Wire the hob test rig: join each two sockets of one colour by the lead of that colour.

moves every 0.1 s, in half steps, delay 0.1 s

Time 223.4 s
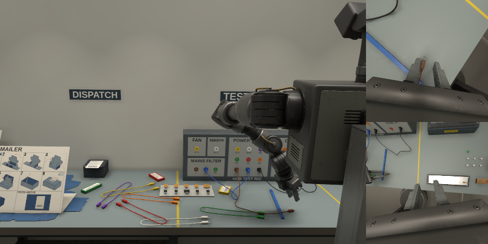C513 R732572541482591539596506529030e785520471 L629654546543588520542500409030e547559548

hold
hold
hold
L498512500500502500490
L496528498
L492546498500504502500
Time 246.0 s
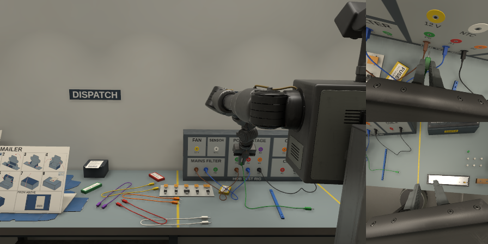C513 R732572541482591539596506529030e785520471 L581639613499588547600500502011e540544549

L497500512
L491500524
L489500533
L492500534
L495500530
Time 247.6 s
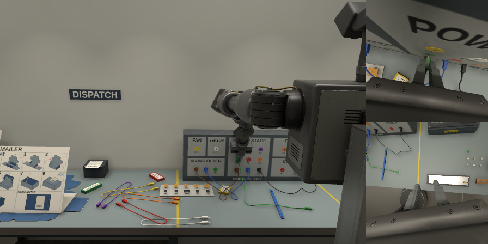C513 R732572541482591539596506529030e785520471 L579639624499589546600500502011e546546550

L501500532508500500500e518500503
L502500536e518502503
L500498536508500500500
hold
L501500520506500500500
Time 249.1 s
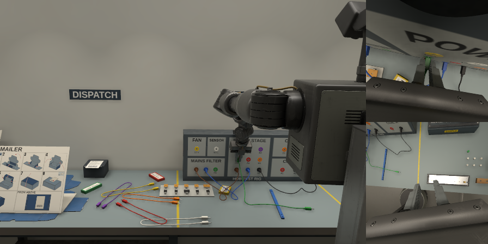C513 R732572540482590539596506529030e785520471 L579639626499589546600500502011e549547550

L501500526508500500500
hold
hold
L501500514508500500519
L500496504
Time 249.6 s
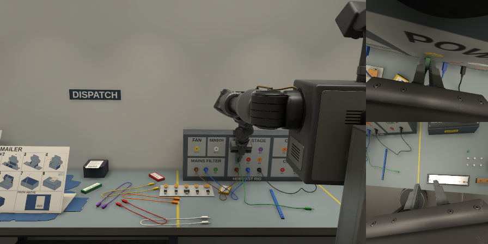C513 R732572540482590539596506529030e785520471 L579639626498589546600501502011e549547550

L502484492
L501472474504502500500
L498448456500510500500
L499432442496520502500e446438491
L503432438492530502500e449432488
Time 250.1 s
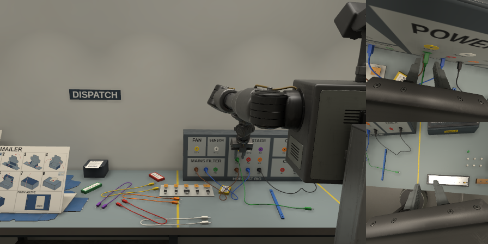C513 R732572541482591539596507529030e785520471 L579632621500588548600500498030e542542550

L513440437490536502500e453440484
L523456439490538502500e465450486
L535468436492540502500
L545484436492542502500
L553496435492542500500
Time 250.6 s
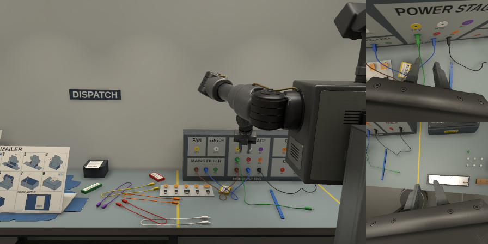C513 R732572541482591539596506529030e785520471 L584620605512591540595502468030e531528546

L561508437494540500500
L565516439496540498500
L569524441496540498500e518506507
L569524443498540498500
L571526443498542498500
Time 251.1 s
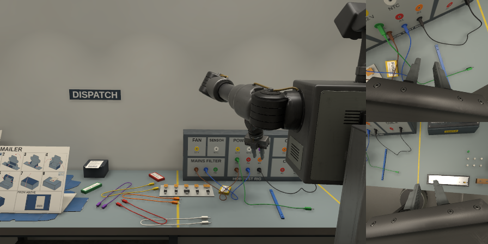C513 R732572541482591539596506529030e785520471 L600623590525592530578500437030e533528546

L573526441498542496500
L573526441498540494500
L573526441500540494500e535520510
L573526441500540494500
L573526443502540494500
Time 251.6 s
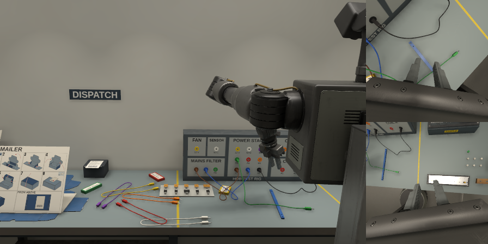C513 R732572541482591539596506529030e785520471 L618629576537591518551497414030e540533549

L575528438502540494500
L577532436502540492500
L575540438502540492500e554536507
L571552443502538494500
L560568451504534496500
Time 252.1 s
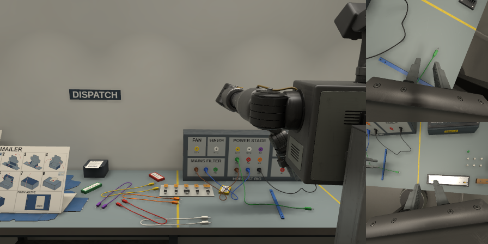C513 R732572541482591539596506529030e785520471 L637638561546589505519496402030e551541551

L544576464506528498500
L525572477506522500500
L511552487504514502500
L504528494
hold
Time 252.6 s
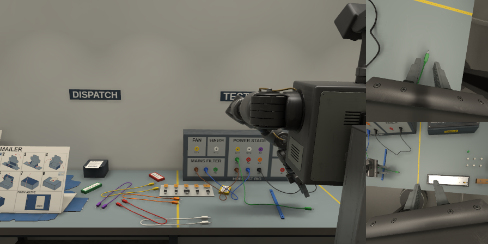C513 R732572541482591539596506529030e785520472 L645654554547588499499500400030e562554551

hold
hold
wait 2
L498500502
hold
hold
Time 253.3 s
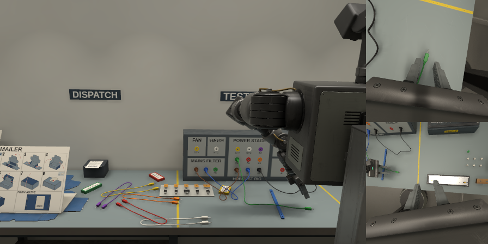C513 R732572541482591539596506529030e785520472 L645654554547589499499500400030e563555551

hold
L502512498500504500500e508504498
L508526498500508500500
L516542497500512500500e518540489
L518552497500514500500e519554487
L514552497500512500500e521548487
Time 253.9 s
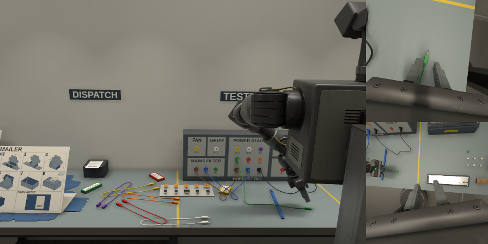C513 R732572541482591539596506529030e785520471 L647660553546589496493500400030e566558550

L510546498e522534489
L506536500
L502530498
L500518498
hold
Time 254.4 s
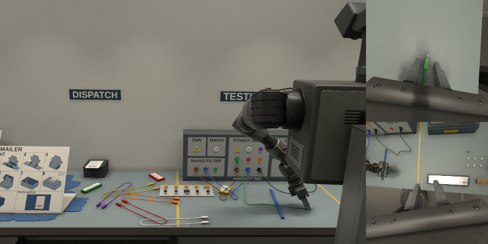C513 R732572541482591539596506529030e785520471 L649670553546589494489500401030e570567547

hold
hold
L500500500500502500470
hold
hold
hold
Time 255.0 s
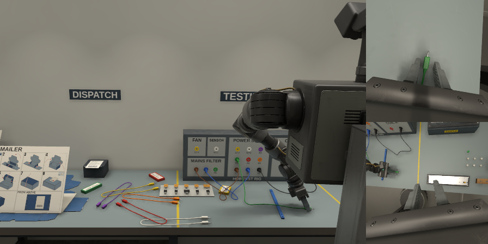C513 R732572541482591539596506529030e785520471 L649671553546589494488500401023e570568547

hold
hold
L498488500
L500470500
L492444506500496498500
L477424513498488498500
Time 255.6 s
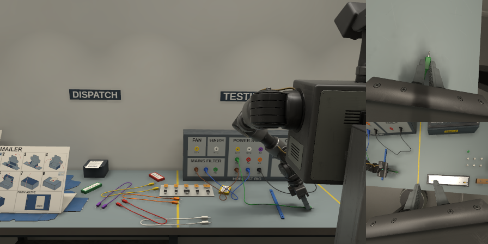C513 R732572541482591539596506529030e785520471 L649668553546589494488500401011e570566547

L457408524496482498500e435434517
L443402529496476496500e425430514
L434404535496472496500e414430506
L426408539496468496500e410436498
L422414546498464498500e407442490
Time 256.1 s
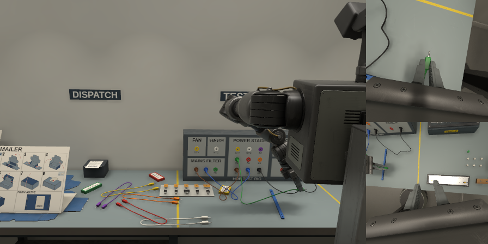C513 R732572541482591539596506529030e785520471 L639647559549587500504498400011e553551551

L418422548500464498500e411446484
L414428552500460498500e415448480
L410436554500460500500e423452478
L410446552500458500500e429462473
L409452556502458500500e433466471
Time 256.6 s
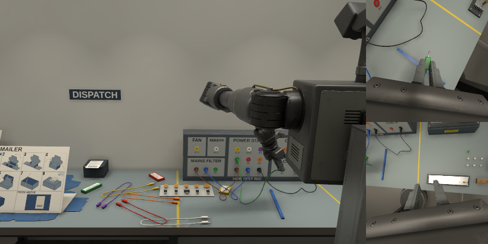C513 R732572541482591539596506529030e785520471 L618628571548587515536497407011e532538547

L410466554502458500500e439478471
L412474552502458500500e447484472
L414486552502458500500e457486476
L412496550500456500500e465494480
L414506548500458500500
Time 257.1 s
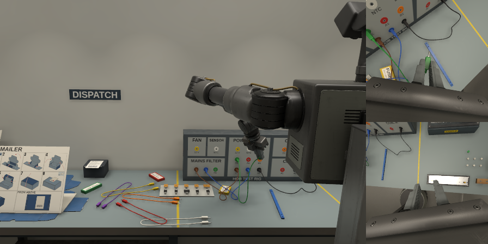C513 R732572541482591539596506529030e785520471 L596619584539586532567497426011e517532540

L416516546498458502500
L418526544498458502500
L420534542498456502500
L420544538498456502500e492524496
L423552534498458502500e498524500
